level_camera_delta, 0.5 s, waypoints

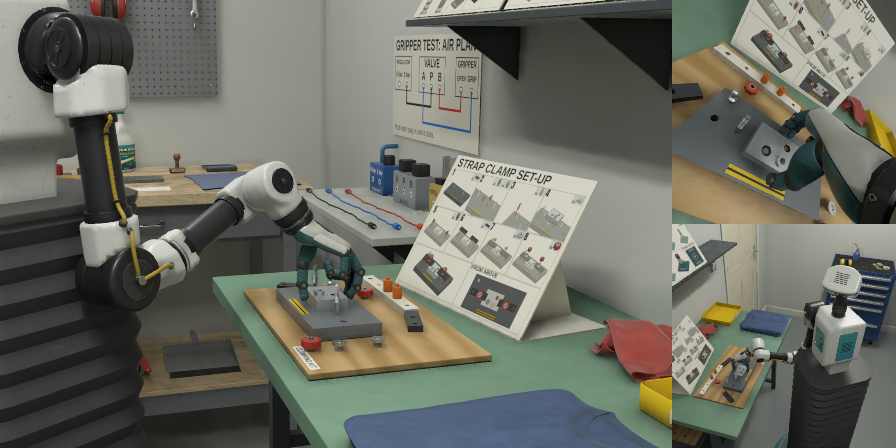R -14 418 1516, 0 100 0, 96 0 29, 66, tips 15 6 125, 24 87 126, 6 88 125, -10 40 66, -21 40 59. Base. Camera 481, 0 19 98, 100 0 0

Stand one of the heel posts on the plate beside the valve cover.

R550460530500500500470t500517500i500485500m500484500r500500500l500500501 B500500501
